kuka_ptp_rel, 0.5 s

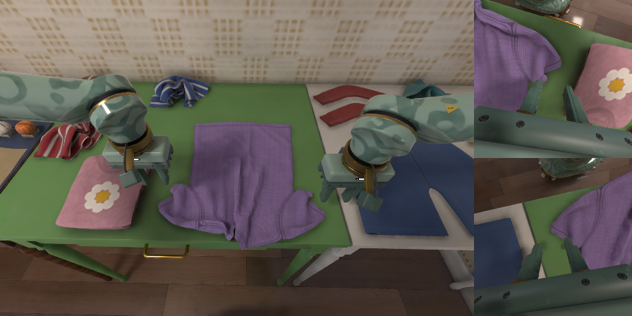R joints 115 49 -124 127 -117 78 -127, 388 -214 894, 0 0 -100, 0 100 0, 39. L joints 111 43 -117 118 -115 82 -130, 427 186 900, 1 0 -100, 0 100 0, 37. Torso joints 294. Base. Head 0 52. Camera 159 0 1323, 61 0 -79, 0 -100 0

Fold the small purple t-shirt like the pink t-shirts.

R: PTP_REL {A1 -7.60, A2 -5.18, A3 -0.48, A4 -3.55, A5 -4.93, A6 -4.16, A7 6.06}
R: GRIP(35.6)
L: PTP_REL {A1 -5.78, A2 -1.29, A3 -2.24, A4 1.33, A5 -6.38, A6 -3.98, A7 6.45}
L: GRIP(31.5)
